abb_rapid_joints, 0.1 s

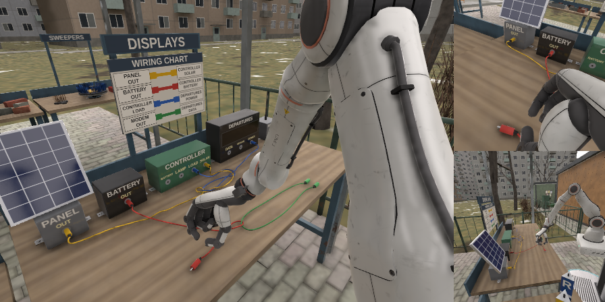R joints 10 30 119 56 53 -112, 532 105 50, -27 34 -90, 79 61 -1, 9, tips 24 45 155, 25 89 156, 9 61 105, -14 57 93, -31 56 85. Torso joints 537. Base. Camera 32 186 594, 85 -27 -44, -31 -95 -1
MoveAbsJ [10.1,30.3,119.3,56.3,53.3,-111.7], vmax, fine, tool0;
g_MoveTo 8.8;
Set_thumb [24.3,44.8,154.6];
Set_index [24.8,88.5,156.4];
Set_middle [9.2,61.2,105.0];
Set_ring [-14.1,56.9,93.3];
Set_little [-30.6,55.7,84.6];
Set_torso [536.6];
Set_base [0.0,0.0,0.0];

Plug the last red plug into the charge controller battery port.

MoveAbsJ [10.5,31.1,118.8,54.7,54.6,-113.0], vmax, fine, tool0;
g_MoveTo 9.0;
Set_thumb [23.6,45.0,154.7];
Set_index [25.2,87.8,156.1];
Set_middle [9.2,61.4,105.3];
Set_ring [-14.2,56.4,92.6];
Set_little [-29.7,55.5,84.1];
